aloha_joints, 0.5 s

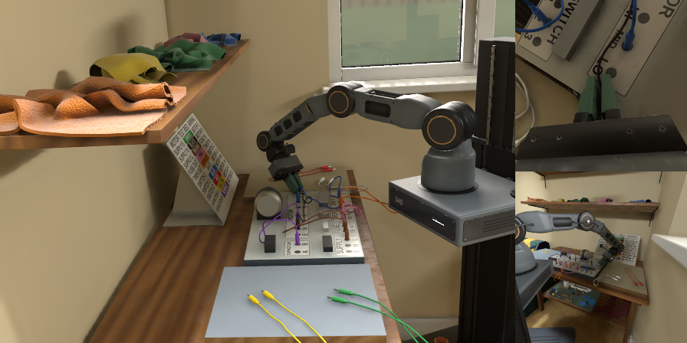R joints 60 74 50 12 99 14, 335 -396 57, -17 69 -71, 97 24 0, 6. Torso joints 498. Base. Camera 1025 1191 676, -32 -90 -31, -93 35 -6
[1.042, 1.300, 0.876, 0.205, 1.729, 0.241, 0.07, 0.498, 0.000, 0.000, 0.000]

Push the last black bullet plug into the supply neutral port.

[1.033, 1.300, 0.851, 0.163, 1.763, 0.196, 0.00, 0.498, 0.000, 0.000, 0.000]
